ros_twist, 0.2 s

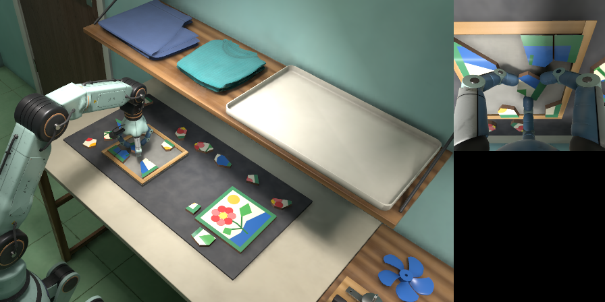R 534 73 43, 0 0 -100, 50 86 0, 39, tips 0 -27 132, 26 12 132, -25 12 132. Base. Camera -189 -897 1178, 57 44 -69, 66 -74 7

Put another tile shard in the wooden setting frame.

twist: {linear: {x: -0.034, y: 0.116, z: -0.003}, angular: {x: -0.02, y: -0.01, z: 1.07}}
gripper: {position: 0.024}
thumb: {thumb_x: 0.000, thumb_y: 0.000, thumb_z: 0.000}
index: {index_x: 0.000, index_y: 0.000, index_z: 0.000}
middle: {middle_x: 0.000, middle_y: 0.000, middle_z: 0.000}
cmd_vel: {linear: {x: 0.000, y: 0.000}, angular: {z: 0.00}}
